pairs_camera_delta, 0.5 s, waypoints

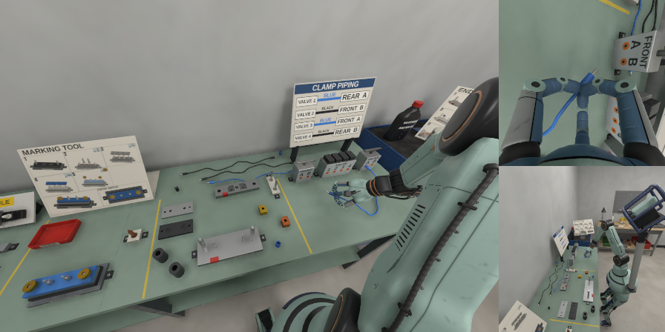R 368 125 715, -43 31 85, 26 -86 44, 2, tips 0 -11 132, 5 3 128, -9 7 132. Base. Head -15 45. Camera 673, 0 -71 -71

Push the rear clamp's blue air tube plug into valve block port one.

position x=+35 y=-19 z=+47 rotation rx=+2.0 ry=+14.8 rz=+15.6 grip=-2 thumb thumb_x=+0 thumb_y=+8 thumb_z=-4 index index_x=-5 index_y=-3 index_z=-2 middle middle_x=+10 middle_y=-7 middle_z=-7 | base forward=+0 left=+0 turn_left=+0.0
